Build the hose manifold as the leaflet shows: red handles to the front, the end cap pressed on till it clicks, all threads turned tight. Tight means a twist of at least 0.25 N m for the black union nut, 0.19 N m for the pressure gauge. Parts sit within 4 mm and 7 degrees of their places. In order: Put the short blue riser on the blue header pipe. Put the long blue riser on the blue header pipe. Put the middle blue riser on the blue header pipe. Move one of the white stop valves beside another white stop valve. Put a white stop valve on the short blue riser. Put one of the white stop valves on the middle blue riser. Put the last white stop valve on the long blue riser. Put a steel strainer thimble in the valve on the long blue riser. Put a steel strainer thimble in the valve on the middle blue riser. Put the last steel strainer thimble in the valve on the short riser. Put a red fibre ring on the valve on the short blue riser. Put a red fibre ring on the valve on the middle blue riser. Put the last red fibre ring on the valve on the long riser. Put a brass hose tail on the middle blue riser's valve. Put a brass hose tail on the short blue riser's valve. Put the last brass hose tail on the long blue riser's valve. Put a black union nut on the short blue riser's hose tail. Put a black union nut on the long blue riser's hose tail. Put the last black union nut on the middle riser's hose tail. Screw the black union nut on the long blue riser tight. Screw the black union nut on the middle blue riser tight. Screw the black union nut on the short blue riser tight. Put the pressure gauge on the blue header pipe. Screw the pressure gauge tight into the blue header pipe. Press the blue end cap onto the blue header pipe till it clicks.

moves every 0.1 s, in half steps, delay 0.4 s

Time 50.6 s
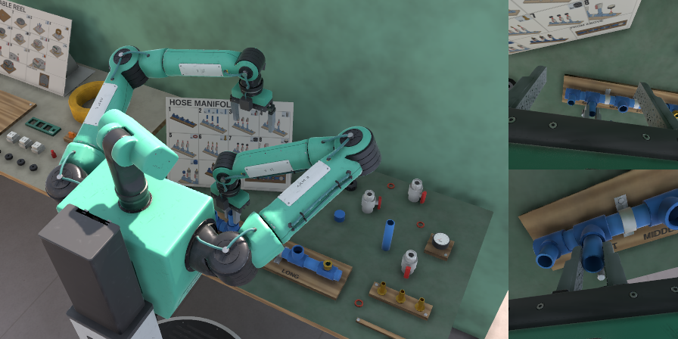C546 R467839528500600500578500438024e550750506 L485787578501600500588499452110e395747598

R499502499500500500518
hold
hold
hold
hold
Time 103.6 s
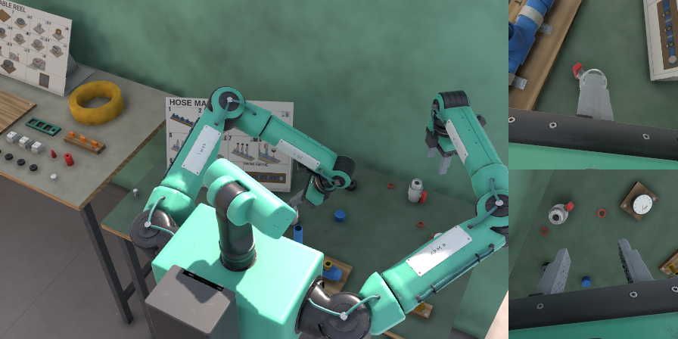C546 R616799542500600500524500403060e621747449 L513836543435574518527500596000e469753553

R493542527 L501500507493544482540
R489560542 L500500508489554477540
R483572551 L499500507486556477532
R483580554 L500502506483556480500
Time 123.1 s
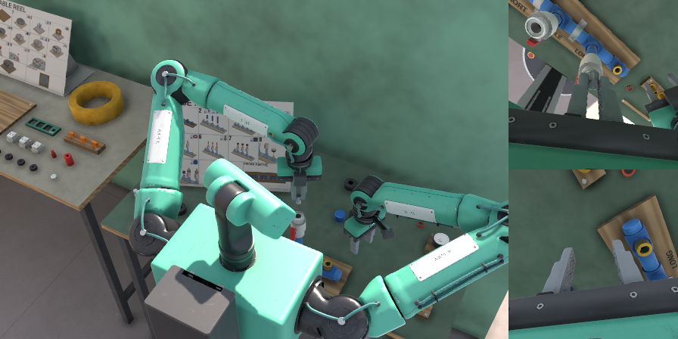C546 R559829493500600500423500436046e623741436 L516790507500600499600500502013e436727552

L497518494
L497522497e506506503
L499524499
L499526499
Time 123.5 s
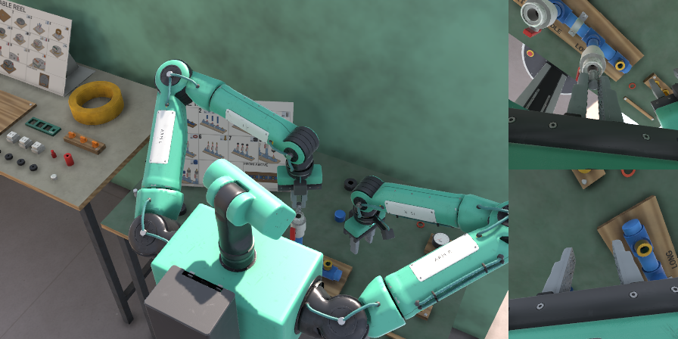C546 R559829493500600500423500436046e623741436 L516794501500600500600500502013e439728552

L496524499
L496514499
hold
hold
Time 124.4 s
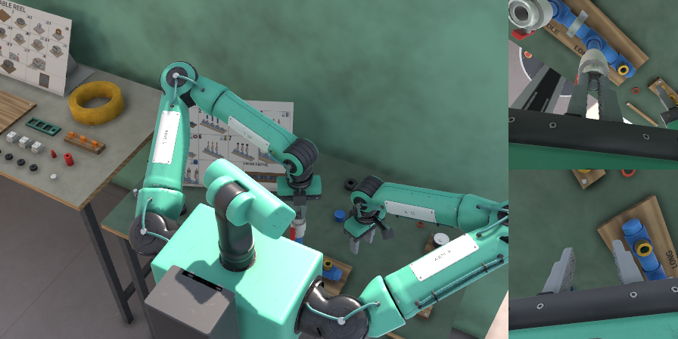C546 R559829493500600500423500436046e623741436 L515802501500600500600500502013e440730553

R522500545 L499496499
R521498541 L499478499
R517496534 L497460500
R508498517 L497468500
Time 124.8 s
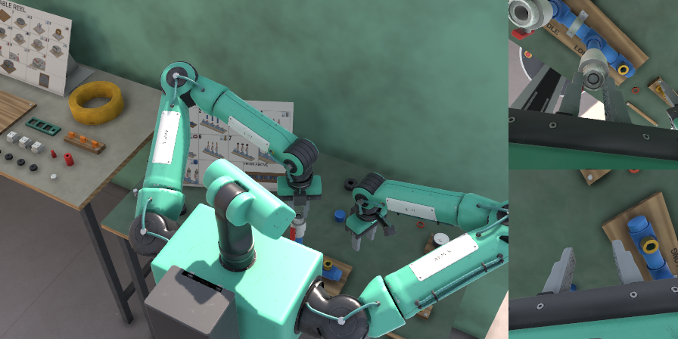C546 R561829498500600500423500436046e623742438 L515802501500600499600500502025e440730553

hold
L499498499
hold
hold
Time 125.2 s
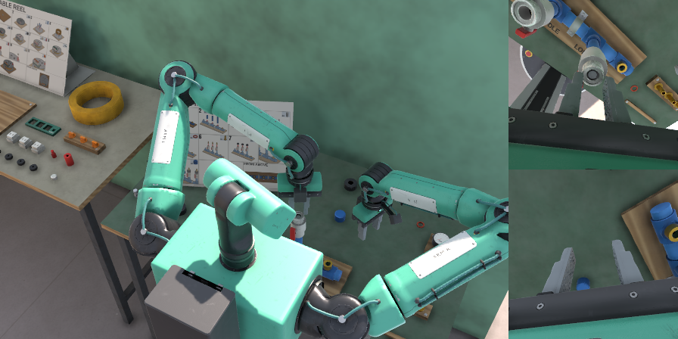C546 R566829506500600500423500437046e623743440 L515797501500600499600500502025e439728552

hold
hold
L497500500
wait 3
B500503500
B500513500
B500527500
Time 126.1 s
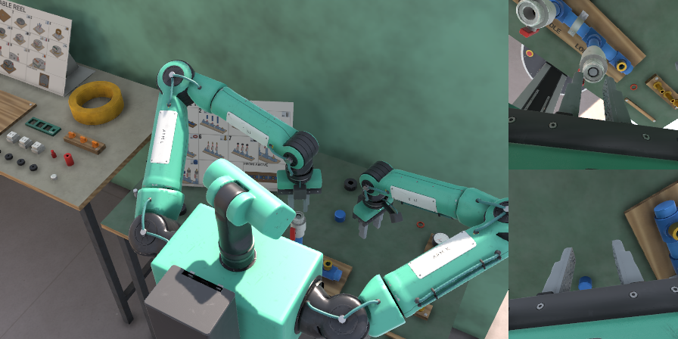C546 R566829507500600500423500436046e623743440 L515796502500600499600500502025e439728552

B500541499
B500550499
B500557499
B500560499
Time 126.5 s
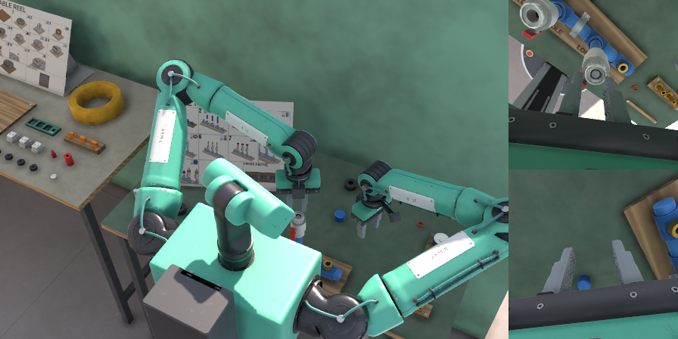C546 R562829509499600501423500437046e618743443 L512796504499600500600501502025e434728555

B500560499
B500554499
B500547500
B500536500
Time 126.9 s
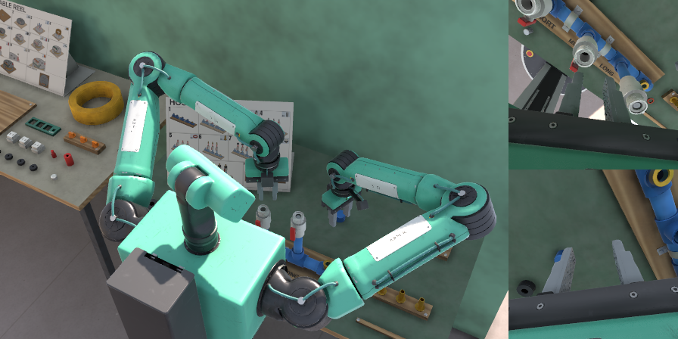C546 R540829521500600500423500437046e597743454 L490796516500600499600500501025e413728567

B500523500
hold
hold
hold
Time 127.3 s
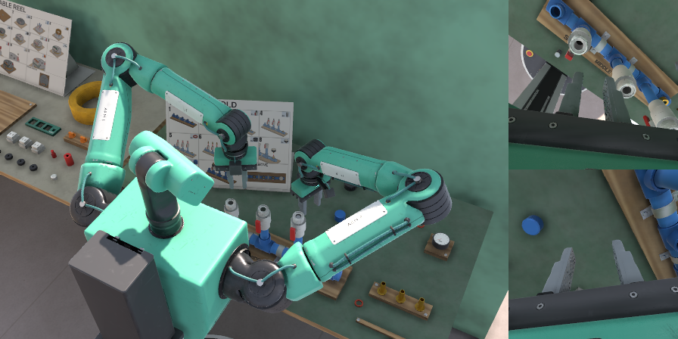C546 R522829531500600500422500437046e579743463 L471796526500600499600500501025e396728577

hold
hold
hold
hold
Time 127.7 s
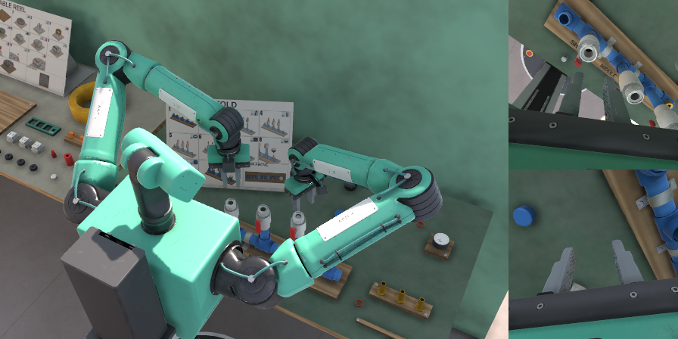C546 R521829531500600500422500437046e577743464 L471796526500600500600500501025e394728578

hold
R494472500 L476510510500500500521
R484444501 L452524525
R455436506500506500500 L429534537
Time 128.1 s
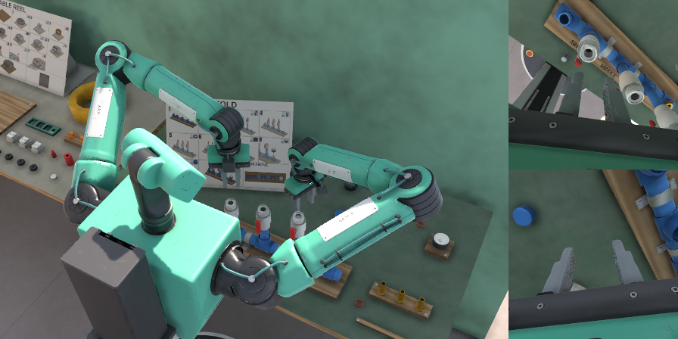C546 R521829531500600500422500437046e577743465 L470796527500600499600500501025e394728578

R426446508500512500500e465460538 L418538542e412534520
R408464510500514500500e453458558 L415540545e404536514
R400476510500514500500e446464568 L415542545e401544511
R398484511500516500500e440470571 L416542544e398550505
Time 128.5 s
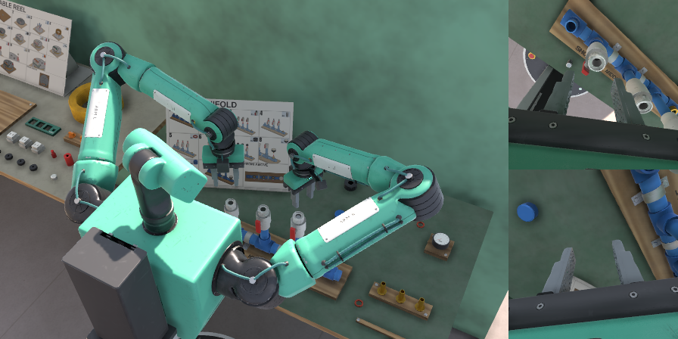C546 R517820532500600501421500438046e575739465 L462801531500600499600500501046e384733581

R398484508500516500500e436470566 L416542544e395552497
R400484493500516500500e439470555 L416542544e394552490
R403482473499516501500e440468542 L416542544e391554481
R411482450500516503500e448466524 L416542544e393558471
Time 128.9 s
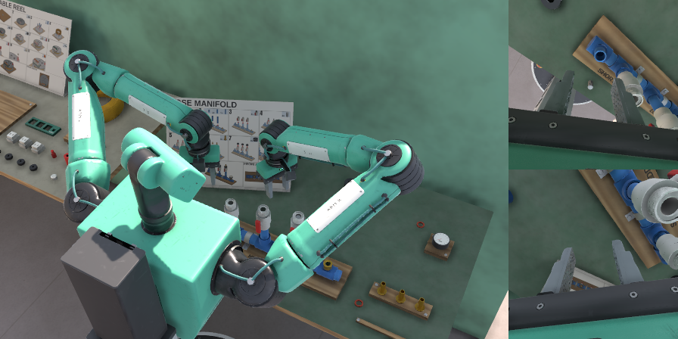C546 R496814534500600500415500448046e564730478 L443811542500600499600500501046e362742583

R422484436501516501500e455464511 L418542542e395558463
R428484428500516500500e455462508 L419540544
R430486423499516501500e450462507 L419540544
R432500426499516501500e445464510 L419542544
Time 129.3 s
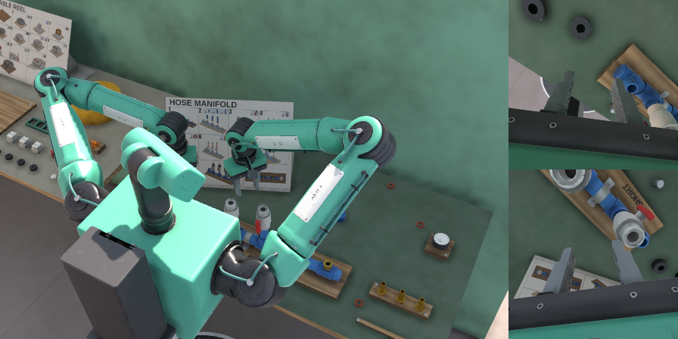C546 R475810530500600500409500458046e551722487 L425820552501600499600499501046e337754579

R439520433499514501500 L418542545
R461556455500512500500 L419542546
R483586477501508501500 L421544545
R497600492 L426544542
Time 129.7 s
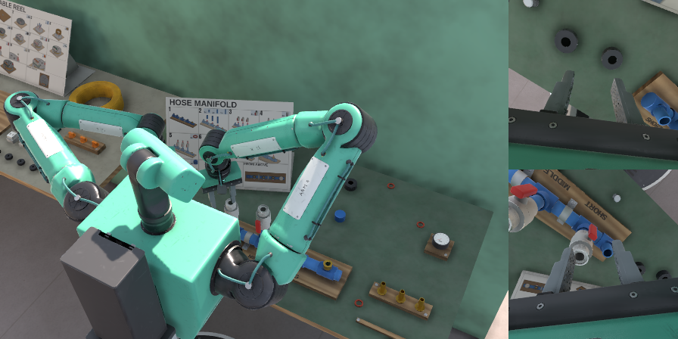C546 R459809514501600500405500470046e539713489 L407830562501600499600499501046e315767567

R501600496499500501500 L435544537
R501594496e453536555 L450542527
R501588496 L466538517
R500574497 L482522507
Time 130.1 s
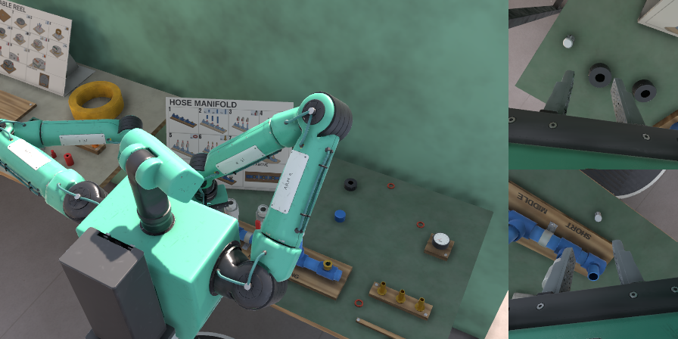C546 R454825509500600500403500476046e527715498 L390840572501600499600499501046e300777551

R503556497 L496506501
R503530497
hold
hold
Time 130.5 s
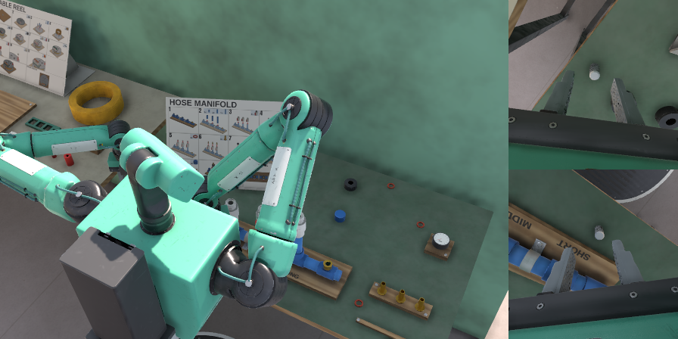C546 R453845508500600499403500476046e517723510 L381848577500600500600500501046e295781545

hold
hold
hold
R501500499 L503498497
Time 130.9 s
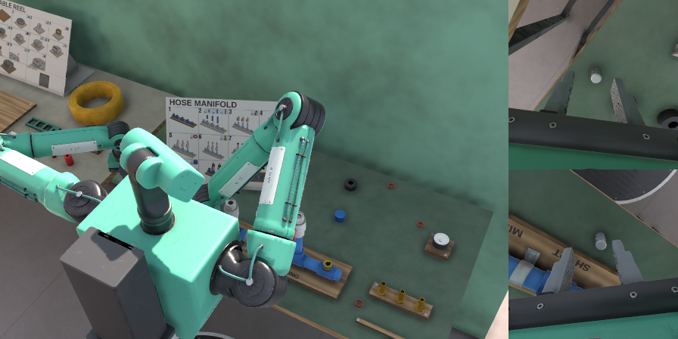C546 R454849508500600500403500476046e516725512 L382848577500600500600500501046e295781545

R503500500 L504496499
hold
hold
hold
R492512497500510500500
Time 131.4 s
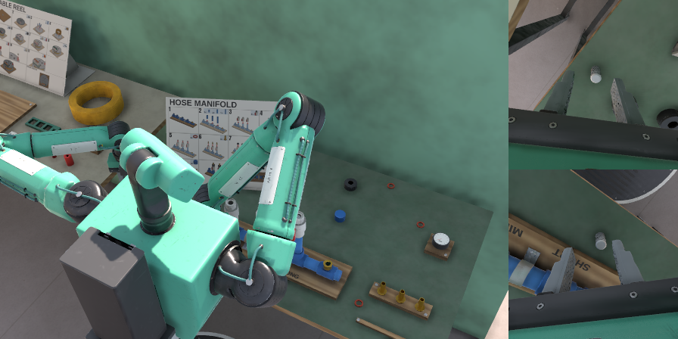C546 R454849509500600500403500476046e516725512 L382848577500600500600500501046e296780545

R486524497500518500500
R486528497500512500500
R493524499e493526518
R497512497e503520511 L501498496
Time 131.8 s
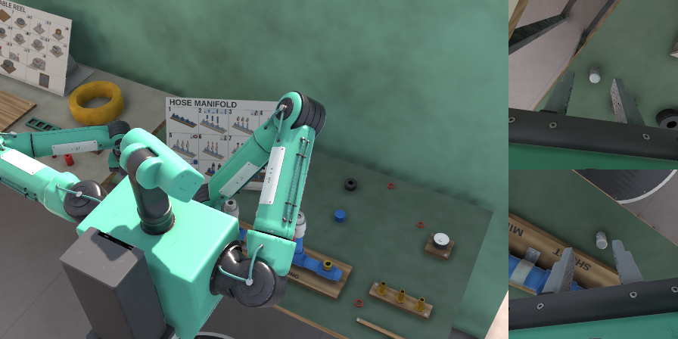C546 R453850509500600500402500479046e515726513 L382848577500600500600500502046e296780546

Re504508504
hold
R500500497500500500460
R501500499500500500460
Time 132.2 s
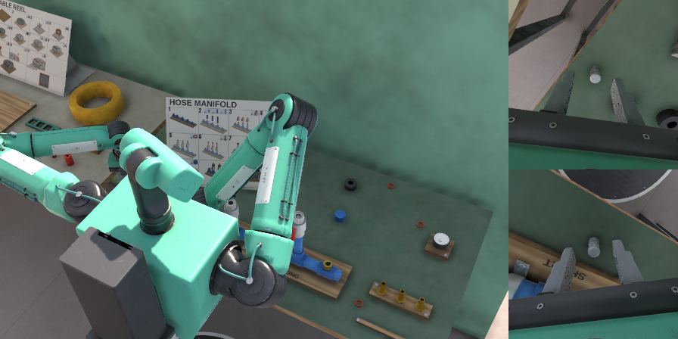C546 R451855509500600500401500484046e512730516 L382848577500600500600500502046e296780546

R501498499500500500460
R501498499501500499477
hold
hold
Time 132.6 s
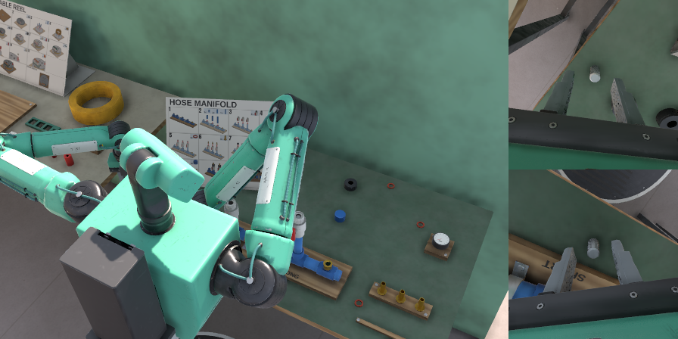C546 R451855509500600499401500484023e512730516 L382848577500600500600500501046e296780545

hold
hold
R503472497
R506444497
